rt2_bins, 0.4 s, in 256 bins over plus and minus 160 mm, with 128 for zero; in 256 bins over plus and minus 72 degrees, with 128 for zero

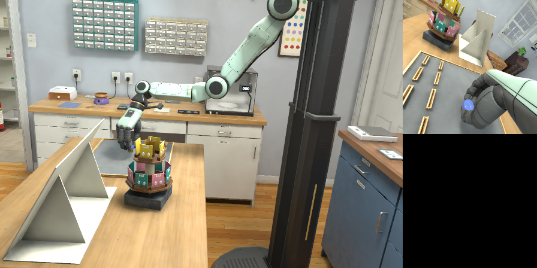R 658 -118 62, 0 0 -100, 60 80 0, 23, tips 20 33 148, 30 75 150, 8 76 150, -13 49 73. Base. Camera 639 1330 601, -19 -93 -31, -98 18 6

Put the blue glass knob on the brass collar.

0 119 203 179 128 126 146 238 128 131 127 129 127 127 127 127 128 128 129 125 128 128 128
